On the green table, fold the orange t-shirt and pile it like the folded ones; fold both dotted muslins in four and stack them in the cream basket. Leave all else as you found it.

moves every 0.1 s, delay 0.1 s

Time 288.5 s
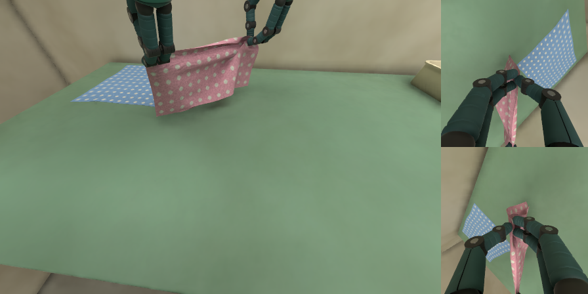C545 R520520365474590534556543429000t500489645i512505646m488504647e577463283 L471520327474590534445457571000t500508646i512498646m488497647e417443295 E507546

R508519489502500502500 L508519490502500502500
R508518489502500502500 L507519489502500502500
R508516490 L507517490
R507514491501500501500 L507514491501500501500e512506503
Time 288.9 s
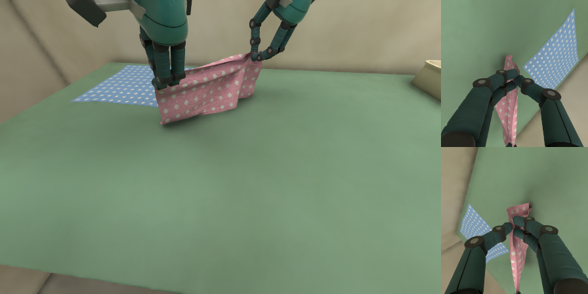C545 R524529361471588537554547430000t500489645i512505646m488504647e586468279 L475528323471588538446452570000t500508646i512498646m488497647e424449297 E507546

R506513492 L506513491
R507511492501500501500 L506512492501500501500
R506511492 L505511492
R506510492501500501500 L506510492501500500500
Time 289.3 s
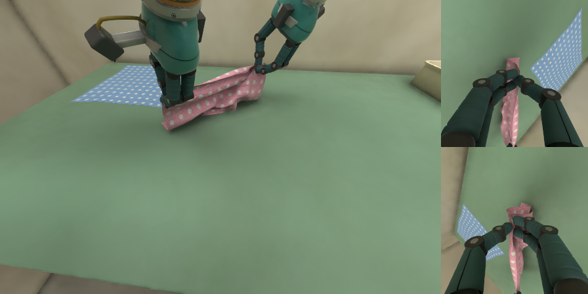C545 R527534357470587539554549431000t500489645i512505646m488504647e591470277 L478534319470587539447451569000t500508646i512498646m488497647e429452298 E507546

R506510492 L506510492501500500500
R507511492 L506510492
R506509493501500501500 L505510493501500501500
R505509493 L505510492
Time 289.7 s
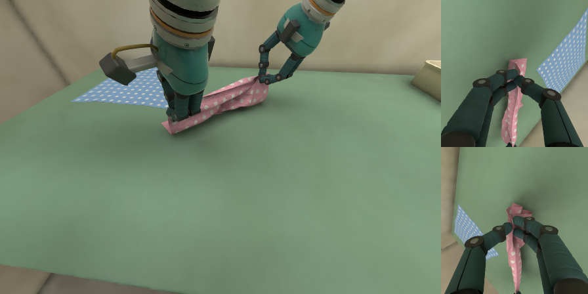C545 R529539354469587540553550432000t500489645i512505646m488504647e595472274 L480538316470587540447450568000t500508646i512498646m488497647e432455299 E507546

R506509493 L506509492
R506508493e508500496 L506508492
R506509492501500500500e509500495 L505508492501500501500
R506508492 L506509492
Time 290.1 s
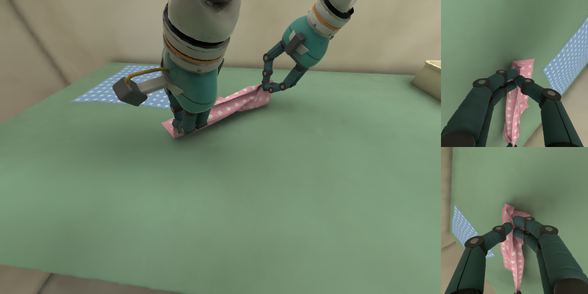C545 R531542351469586540553551432000t500489645i512505646m488504647e598473273 L482542313469586541447449568000t500508646i512498646m488497647e435458299 E507546

R507506492 L507508492
R507508492500500501500 L506507492
R507507492 L505507492
R506506492 L506507492
